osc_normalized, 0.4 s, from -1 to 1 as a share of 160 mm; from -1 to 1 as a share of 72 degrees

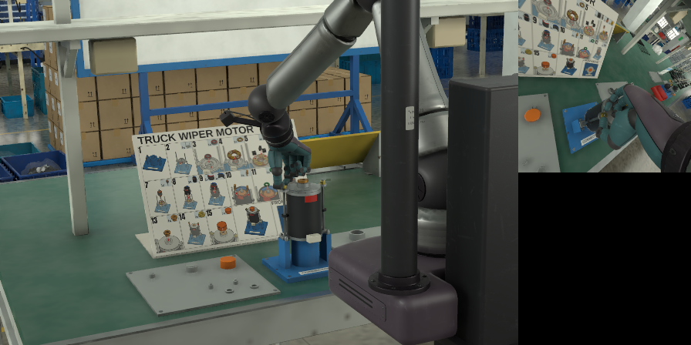R 561 63 181, 1 -2 -100, 71 -70 2, 5, tips 18 33 106, 18 62 108, 6 43 71, -10 41 64, -22 39 58. Base. Camera -1074 771 662, 90 -36 -24, -38 -93 -3

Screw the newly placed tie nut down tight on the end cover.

[0.008, -0.007, 0.003, 0.005, 0.002, 0.501, 0.88, 0.000, 0.000, 0.000, 0.000, 0.000, 0.000, 0.000, -0.001, 0.012, 0.000, -0.007, 0.012, -0.007, 0.006, 0.005, 0.000, 0.000, 0.000]
